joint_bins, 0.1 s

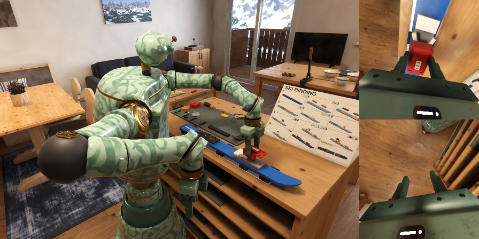R joints 32 108 -32 143 119 -86 79, 282 -371 129, 0 0 -100, 17 98 0, 54. L joints 97 9 -93 80 115 -96 57, 526 -18 101, 9 -8 -99, 70 72 0, 49. Torso joints 298. Base. Camera 321 -848 653, -12 89 -44, 99 11 -4

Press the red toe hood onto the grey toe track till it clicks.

128 128 128 128 128 128 128 125 128 128 128 128 128 128 128 91 128 128 128 128
